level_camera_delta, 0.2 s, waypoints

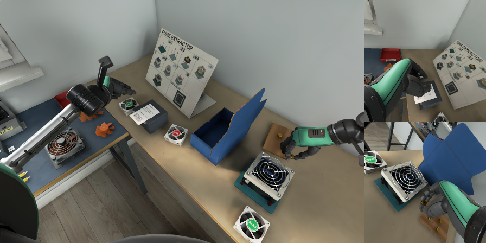R 375 535 312, 1 100 0, -93 0 37, 10, tips 15 34 124, 23 57 125, 6 61 125, -10 43 56, -22 42 51. L -189 404 507, 56 64 52, 68 0 -74, 8, tips 15 -31 124, 15 -63 125, 7 -44 74, -10 -40 66, -21 -39 60. Base. Head 15 48. Camera 651, 0 75 66, 100 0 0

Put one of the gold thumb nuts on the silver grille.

R493485465499462501490t501510496i499496499m500494497r500500500l500500500 L500500500500500500501t500501500i500501500m500500500r500500499l500500499 B500500500 E499500
